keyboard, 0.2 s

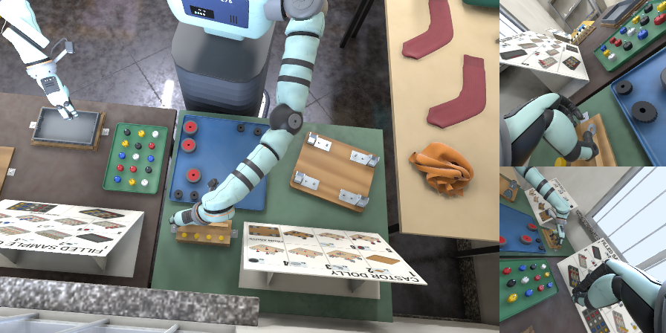R -420 847 430, 6 98 -16, 37 -17 -91, 0, tips 12 34 104, 18 42 105, 4 41 105. L -125 1035 179, 0 100 0, 97 0 23, 13, tips 14 -21 90, 14 -58 91, 6 -36 62. Base. Camera 1065, 6 94 32, 100 -6 0

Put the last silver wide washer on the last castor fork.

L> f10
